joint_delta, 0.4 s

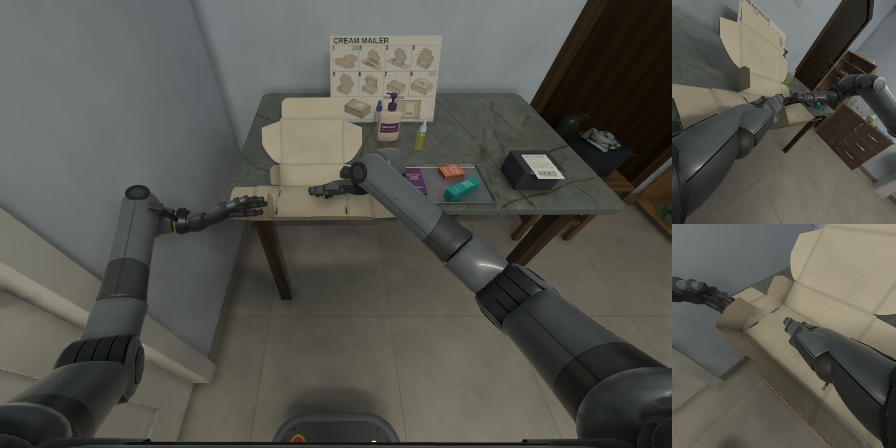R joints 44 20 -37 76 61 -68 27, 616 26 785, -42 39 -82, 87 43 -24, 28, tips 58 103 74, 33 143 97, 6 153 101, -22 144 97. L joints 23 24 13 68 92 -94 -5, 553 231 799, -43 -84 -33, -89 45 3, 28, tips 57 -103 74, 33 -142 96, 6 -153 101, -21 -141 101. Torso joints 583. Base. Head 0 50. Camera 124 0 1334, 65 0 -76, 0 -100 0

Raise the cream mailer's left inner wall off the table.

R518485498446533473491499t500500500i500500500m500499500r502483515 L409490503642453570469500m500499499r500497496 T499 B500500500 E500499
